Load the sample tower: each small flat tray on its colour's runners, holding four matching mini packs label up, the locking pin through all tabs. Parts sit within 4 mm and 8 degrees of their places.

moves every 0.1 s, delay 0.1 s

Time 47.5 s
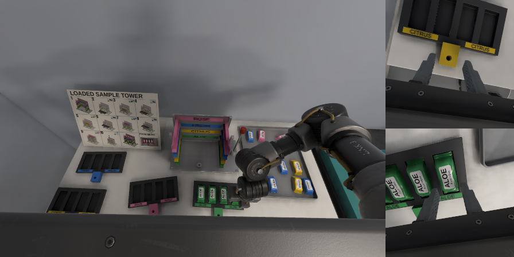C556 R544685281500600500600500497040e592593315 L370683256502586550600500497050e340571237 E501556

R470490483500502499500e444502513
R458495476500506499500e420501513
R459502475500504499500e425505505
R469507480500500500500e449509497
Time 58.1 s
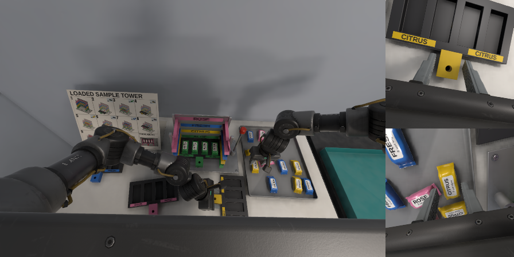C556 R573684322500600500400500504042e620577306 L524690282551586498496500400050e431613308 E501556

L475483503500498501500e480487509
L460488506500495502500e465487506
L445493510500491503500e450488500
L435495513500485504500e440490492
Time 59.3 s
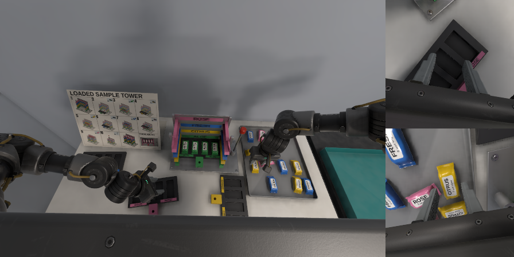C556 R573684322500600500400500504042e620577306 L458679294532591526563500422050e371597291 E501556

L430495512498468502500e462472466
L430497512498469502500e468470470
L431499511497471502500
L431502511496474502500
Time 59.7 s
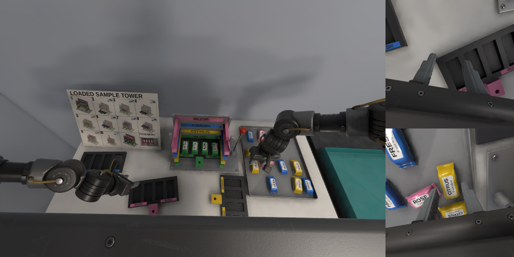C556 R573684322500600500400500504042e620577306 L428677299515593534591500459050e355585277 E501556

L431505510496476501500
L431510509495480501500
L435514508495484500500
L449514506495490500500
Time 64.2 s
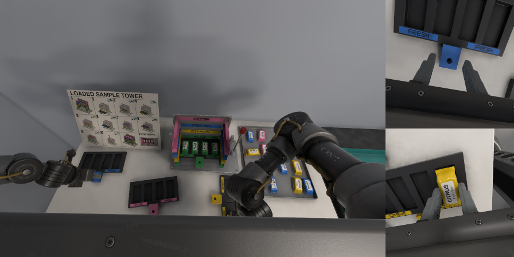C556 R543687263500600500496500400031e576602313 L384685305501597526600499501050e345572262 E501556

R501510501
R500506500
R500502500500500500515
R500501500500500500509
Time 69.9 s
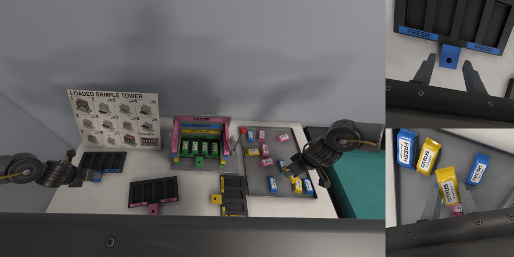C556 R601674305500600500413500450031e644568282 L383684305501597526600499501050e344572263 E501556

R443502471500469500500e469517538
R445503472500471500500e462521540
R444505471499471501500e452526541
R444508471499472500500e442530543
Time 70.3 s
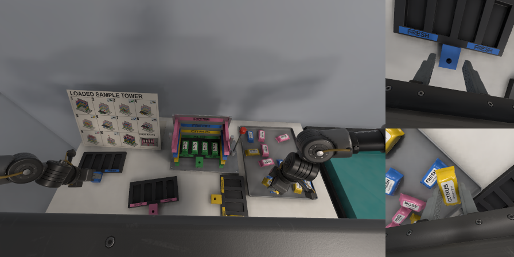C556 R578675293501600500443500418031e632575296 L383684305501597526600499501050e344572262 E501556

R444510473500473500500e432533540
R446514474500475500500e427535532
R448517476500477500500e428534523
R459516482500484500500e443528511
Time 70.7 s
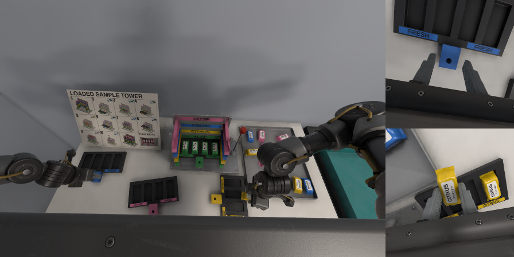C556 R555679281500600500478500402031e605588311 L383684305501597526600499501050e344572262 E501556

R472513488500490501500e464519503
R487508493500495501500
hold
hold
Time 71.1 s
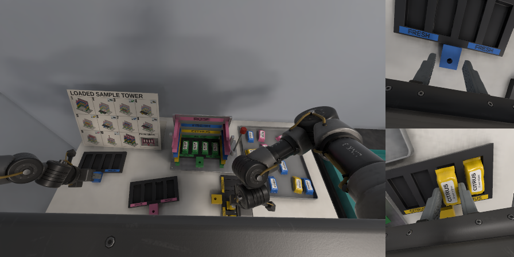C556 R543685275500600500495500400031e588597314 L384684305501597526600499501050e345572262 E501556

hold
hold
R499505501
R500511502500499500500
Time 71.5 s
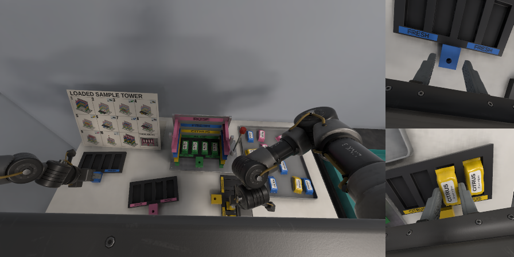C556 R543685275499600500496500400031e588597314 L383684305501597526600499501050e344571262 E501556

R501513501
R501511500
R500506500
R500502500500500500515
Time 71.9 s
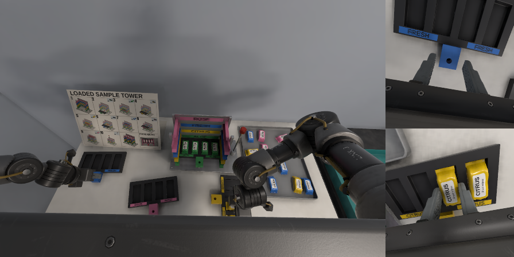C556 R543689276500600499496499400031e590600312 L383684305501597526600499501050e344571262 E501556

R500500500500500500509
hold
hold
hold
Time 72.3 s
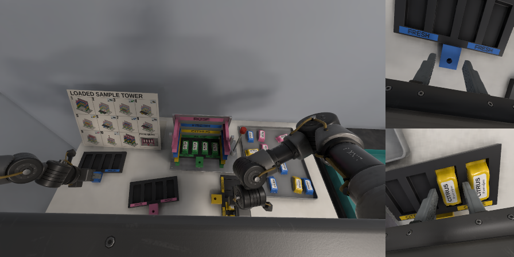C556 R543690276500600500496499400043e591600311 L383684305501597526600499501050e344572262 E501556

hold
R500499500
R500493500
R500487500
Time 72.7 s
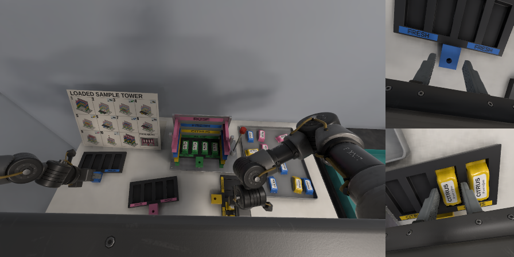C556 R543689276500600499496499400040e591600311 L383684305501597526600499501050e344572262 E501556

R499487500
R500490501
R503489505500499500500
R508486512500497499503
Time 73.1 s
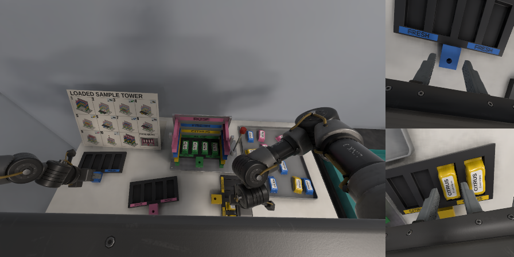C556 R543684276499600499496499400040e589597314 L383684305501597526600499501050e344572262 E501556

R517485526500495499500
R525486540500495500500
R531490550500496500500e548464494
R532493554500497500500e543467491
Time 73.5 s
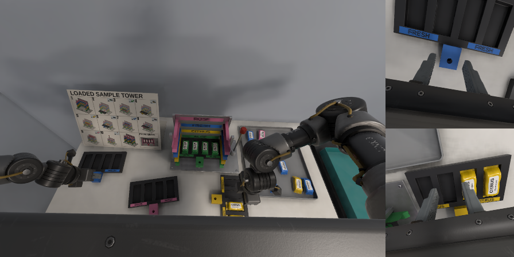C556 R551679288500600499503499400043e599588315 L384684305501597526600499501050e345571262 E501556

R532496555500498500500e536473489
R531499555
R530502555501499500500
R529504556
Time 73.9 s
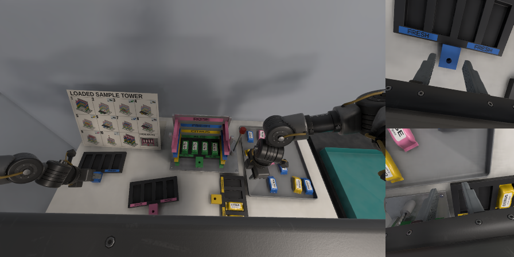C556 R563678311501600499505499400043e614576311 L383684305501597526600499501050e344572262 E501556

R528508556
R524512554501499500500e494498505
R517514544501498500500
R509512531
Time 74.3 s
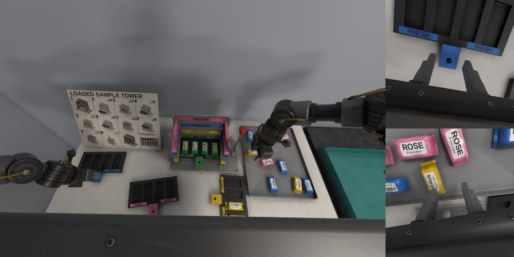C556 R573682334500600500507500400043e616574310 L383684305501597526600499501050e344572262 E501556

R504508514500499500500
R501503505
R500500500
hold
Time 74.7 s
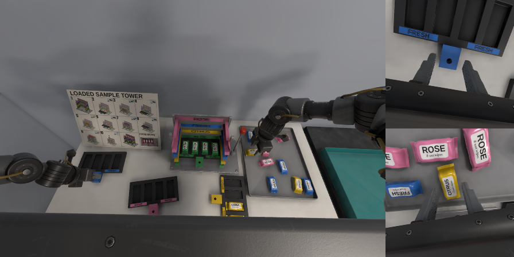C556 R575684340500600500508500400043e613575312 L383684305501597526600499501050e344572262 E501556

hold
R500506500
R499512499500501500500
R499514499
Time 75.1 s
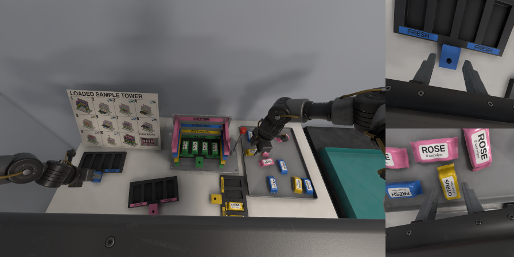C556 R575686340500600500508500400043e613576312 L383684305501597526600499501050e344572262 E501556

R500513499
hold
R500503500500500500483
hold
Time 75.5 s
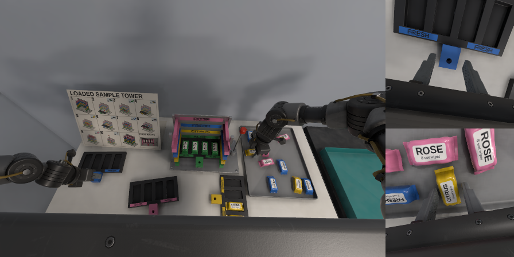C556 R575690339500600500507500400043e611579312 L383684305501597526600499501050e344572262 E501556

hold
hold
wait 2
R500498499500500500494
R500490499
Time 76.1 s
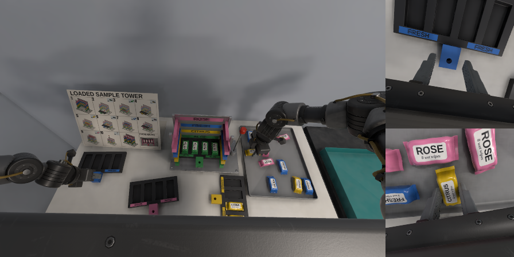C556 R575690339500600500507500400031e611579312 L383684305501597526600499501050e344572262 E501556

R500481499
R498477494500502500500
R494477485500506500500
R487478468499513501500e510490496
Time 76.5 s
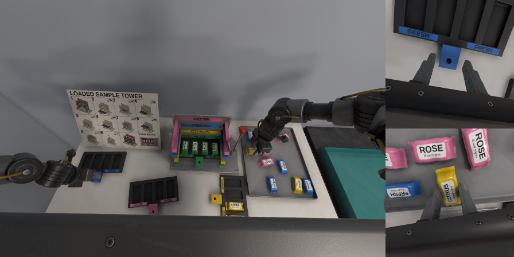C556 R575684338500600500506500400031e614575311 L383684305501597526600499501050e344572262 E501556

R480480453498518501500
R476483442496517499500
R473486438494513498500
R470495440494503497500e477511512
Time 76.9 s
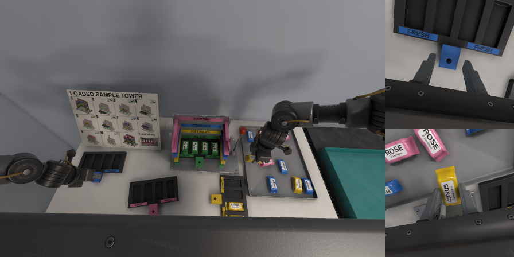C556 R567675321500600498485498401031e617573310 L383684305501597526600499501050e344572262 E501556

R468507445495494496500e464519517
R463519451499490498500e456530515
R460526457503491502500
R465525467506493504500
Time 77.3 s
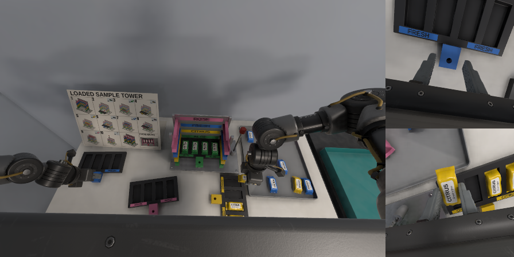C556 R555677298504600493488494401031e605581315 L383684305501597526600499501050e344572262 E501556

R475519477505495503500
R486510488503498502500
hold
hold
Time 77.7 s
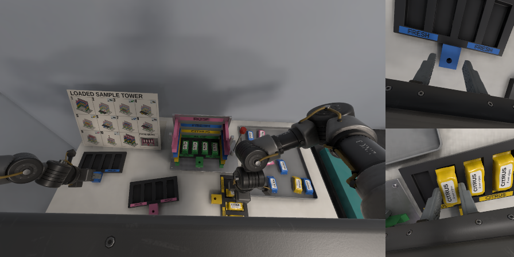C556 R543685288501600500495500400031e594593314 L383684305501596526600499501050e344572263 E501556

hold
hold
R500505500500498500500
R500510500500497500500
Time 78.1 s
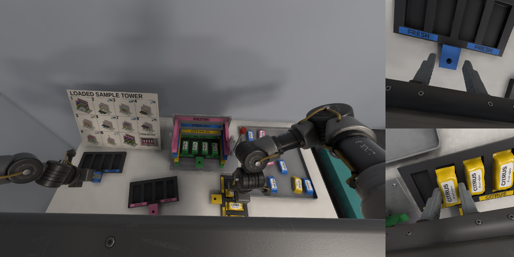C556 R543685288500600500495500400031e594593314 L383684305501597526600499501050e344572262 E501556

R500511500
R500509500
R500506500
R500503500500500500514
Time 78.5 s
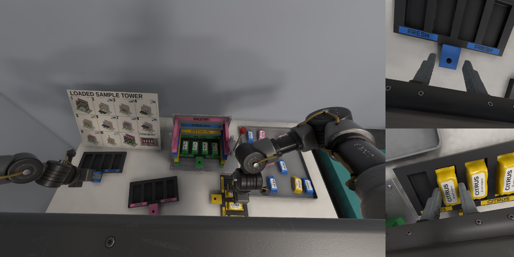C556 R543689288500600500497500400031e595595312 L383684305501597526600499501050e344572262 E501556

R500500500501500500509
hold
hold
R500498500
